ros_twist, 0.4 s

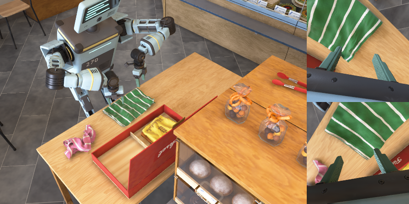R 427 -110 146, -4 7 -100, 58 81 4, 71. L 381 132 144, 6 0 -100, -42 91 -2, 71. Base. Camera 1582 -834 1433, -54 48 -69, 68 73 -2

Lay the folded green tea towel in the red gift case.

right_twist: {linear: {x: -0.052, y: 0.010, z: 0.050}, angular: {x: -0.10, y: -0.07, z: 0.65}}
right_gripper: {position: 0.080}
left_twist: {linear: {x: -0.074, y: -0.016, z: 0.051}, angular: {x: 0.03, y: -0.04, z: -0.64}}
left_gripper: {position: 0.080}
cmd_vel: {linear: {x: 0.000, y: 0.000}, angular: {z: 0.000}}
